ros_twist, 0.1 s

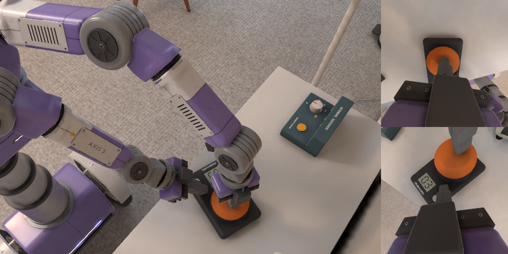R 527 285 52, 52 43 -74, 64 -77 0, 0. L 614 297 98, 12 -7 -99, -50 -87 0, 0. Camera 704 37 908, -32 38 -87, 77 63 -1

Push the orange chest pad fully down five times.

right_twist: {linear: {x: 0.000, y: 0.000, z: 0.000}, angular: {x: 0.00, y: 0.00, z: 0.00}}
right_gripper: {position: 0.000}
left_twist: {linear: {x: 0.000, y: 0.000, z: -0.030}, angular: {x: 0.00, y: 0.00, z: 0.00}}
left_gripper: {position: 0.000}
